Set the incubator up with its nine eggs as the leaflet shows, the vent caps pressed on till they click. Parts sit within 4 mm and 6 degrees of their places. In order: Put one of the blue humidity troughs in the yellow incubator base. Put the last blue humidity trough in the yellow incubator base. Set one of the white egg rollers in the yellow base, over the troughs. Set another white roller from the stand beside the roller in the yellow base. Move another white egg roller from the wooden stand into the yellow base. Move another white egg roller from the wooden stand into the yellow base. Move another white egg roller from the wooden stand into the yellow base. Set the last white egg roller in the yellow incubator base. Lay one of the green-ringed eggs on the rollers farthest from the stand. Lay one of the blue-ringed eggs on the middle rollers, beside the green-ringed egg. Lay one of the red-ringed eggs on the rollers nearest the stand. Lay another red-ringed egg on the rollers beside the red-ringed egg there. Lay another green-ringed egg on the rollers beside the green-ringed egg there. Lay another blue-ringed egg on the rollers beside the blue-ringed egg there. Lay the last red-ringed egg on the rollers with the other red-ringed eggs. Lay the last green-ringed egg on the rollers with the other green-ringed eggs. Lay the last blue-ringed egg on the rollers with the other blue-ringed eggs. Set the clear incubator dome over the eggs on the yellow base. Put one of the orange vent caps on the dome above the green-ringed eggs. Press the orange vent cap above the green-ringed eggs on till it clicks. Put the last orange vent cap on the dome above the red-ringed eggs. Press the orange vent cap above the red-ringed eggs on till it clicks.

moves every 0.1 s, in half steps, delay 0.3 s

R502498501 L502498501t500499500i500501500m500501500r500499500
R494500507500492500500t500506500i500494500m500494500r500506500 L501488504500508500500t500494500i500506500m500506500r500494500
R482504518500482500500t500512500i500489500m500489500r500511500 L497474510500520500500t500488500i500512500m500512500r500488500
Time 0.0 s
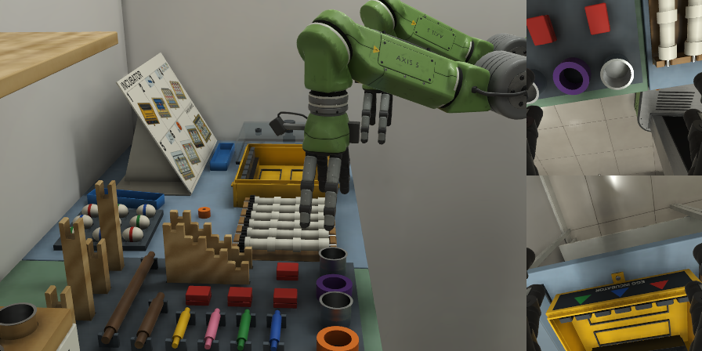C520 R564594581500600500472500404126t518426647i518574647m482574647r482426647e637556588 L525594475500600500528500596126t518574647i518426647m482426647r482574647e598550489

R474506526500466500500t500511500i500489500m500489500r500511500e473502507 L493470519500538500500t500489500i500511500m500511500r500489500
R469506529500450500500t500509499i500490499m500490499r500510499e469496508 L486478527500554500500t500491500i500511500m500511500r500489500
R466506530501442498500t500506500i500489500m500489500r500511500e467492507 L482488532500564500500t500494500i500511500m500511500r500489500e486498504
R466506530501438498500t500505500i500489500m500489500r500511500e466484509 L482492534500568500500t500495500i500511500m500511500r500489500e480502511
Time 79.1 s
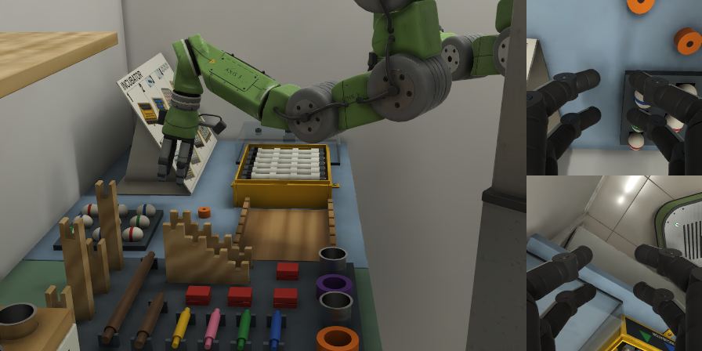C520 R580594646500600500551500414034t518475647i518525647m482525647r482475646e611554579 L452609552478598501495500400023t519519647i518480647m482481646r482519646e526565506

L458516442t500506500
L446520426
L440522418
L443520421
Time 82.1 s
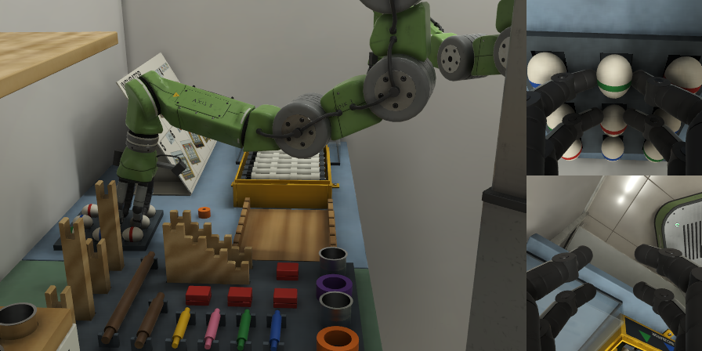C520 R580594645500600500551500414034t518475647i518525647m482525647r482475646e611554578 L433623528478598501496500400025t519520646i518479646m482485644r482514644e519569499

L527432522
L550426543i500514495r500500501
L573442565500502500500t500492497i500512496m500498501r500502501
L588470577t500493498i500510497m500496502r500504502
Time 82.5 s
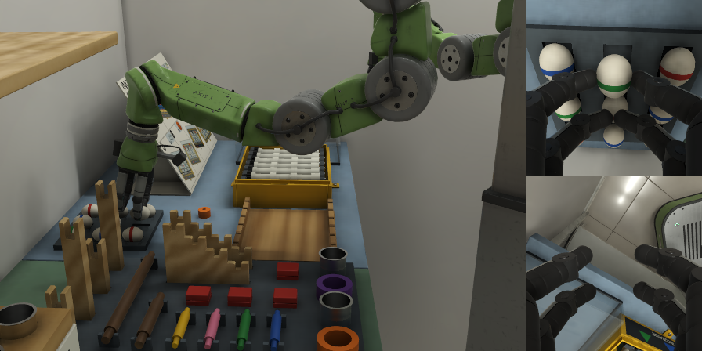C520 R580594645500600500551500414034t518475647i518525647m482525647r482475646e611554578 L434616528478597501496501400025t519520646i518479647m482492642r482508642e519567499

L595488583t500494498i500509497m500495501r500505501
L595492583i500508497m500496501r500505501
L595494583501502498500i500507498m500497501
L597494584t500493498i500510497m500501500r500499500e529498516
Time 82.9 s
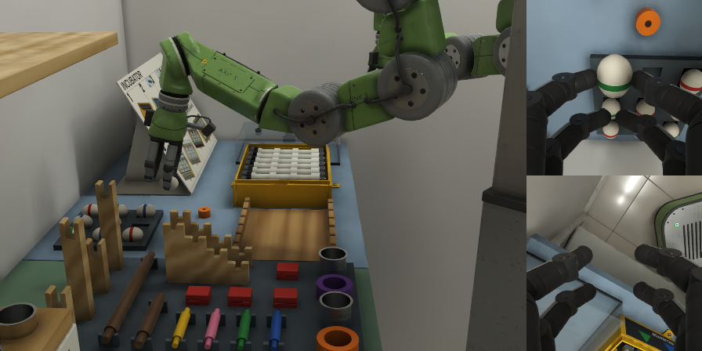C520 R580594645500600500551500414034t518475647i518525647m482525647r482475646e611554578 L450606542477597501495500400025t519520647i518479647m482489644r482510643e526565501

L597494584t500491497i500513496m500504499r500496499e524498519
L597494584t500490497i500514495m500505498r500495498
L595494583501502498500t500491497r500497499
L595494583i500512496m500501500r500499500
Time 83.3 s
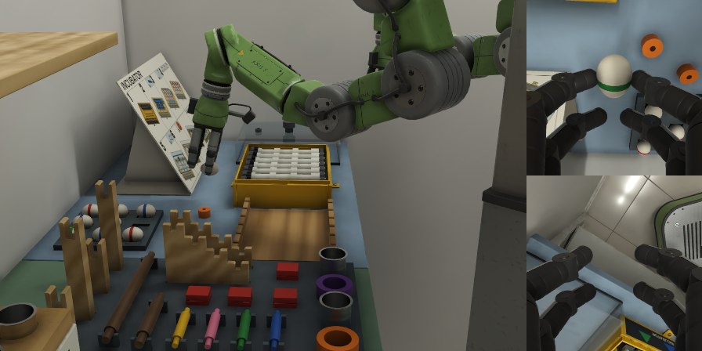C520 R580594646500600500551500414034t518475647i518525647m482525647r482475646e611554578 L469605559477597501494500400025t519520647i518479647m482487644r482513644e534564503

L594492585t500493498i500511497m500498501r500502501
L595492583i500510497m500497501
L595492581501502498500t500494498i500509497m500496501r500503501
L593494581i500508498r500503501
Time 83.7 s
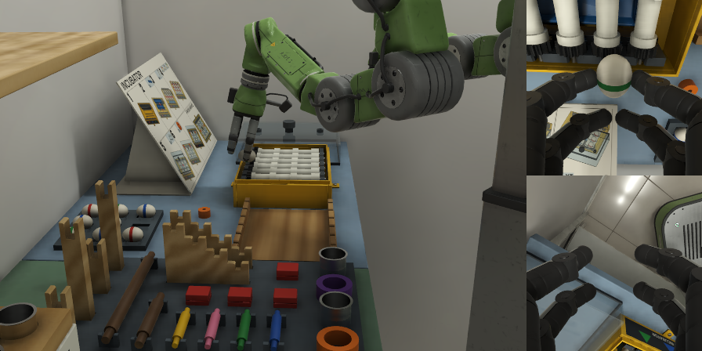C520 R580594646500600500551500414034t518475647i518525647m482525647r482475646e611554578 L489604577477597501494500400025t519520647i518479647m482490643r482509643e538562509

L593498581502502499500t500494498
L588502577i500509497
L568514559t500493498i500510497m500501500r500499500
L544524535i500511497
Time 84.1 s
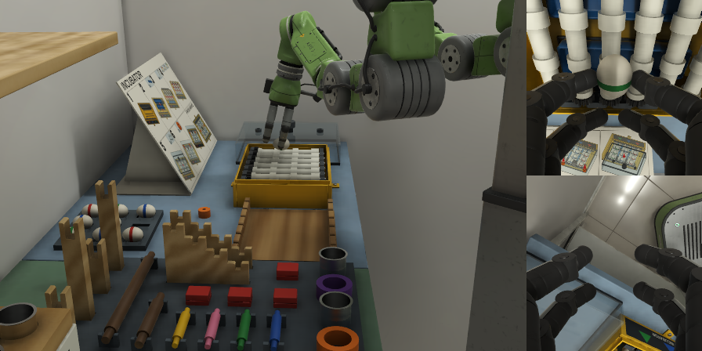C520 R580594646500600500551500414034t518475647i518525647m482525647r482475646e611554578 L509603594477597501493499400025t519520647i518479647m482487644r482512644e541557519

L519520514
hold
L499500496500502500500i500510497
Lt500494498i500509497m500499500r500501500e499506502
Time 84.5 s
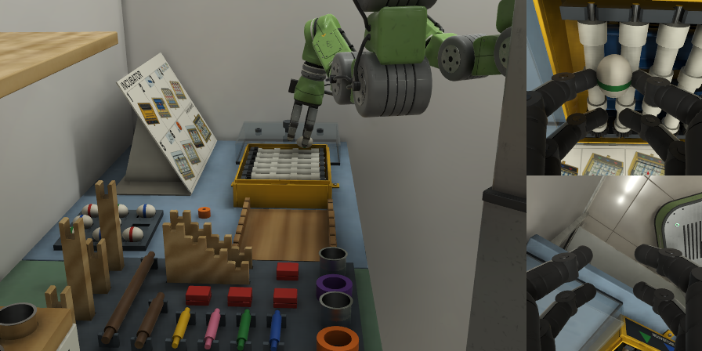C520 R581594646500600500551500414034t518475647i518525647m482525647r482475646e611554578 L522606605478597501493500400025t519520647i518479647m482487644r482512644e545555528

L501498498i500508497m500498500r500502500
Li500508498m500498501
L500498500
L499506498t500493498i500511497m500502500r500498500
